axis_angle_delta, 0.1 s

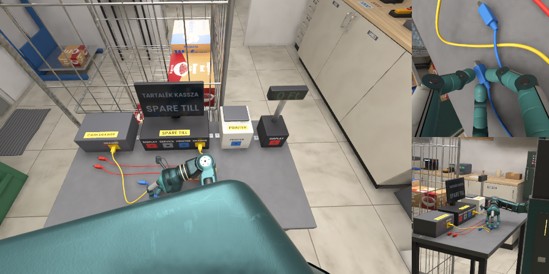R -76 336 22, -66 -8 -75, 75 -3 -66, 17, tips 0 -17 153, 15 9 153, -14 8 153. Base. Head 74 54. Camera 50 71 724, 16 56 -81, 96 -27 0

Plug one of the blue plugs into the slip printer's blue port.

position: 0.0 0.0 -0.1; gripper: 0.8; thumb: 0.0 0.5 0.0; index: -0.5 -0.3 0.0; middle: 0.5 -0.3 0.0
base: 0.0 0.0 0.0
head: -0.1 0.0
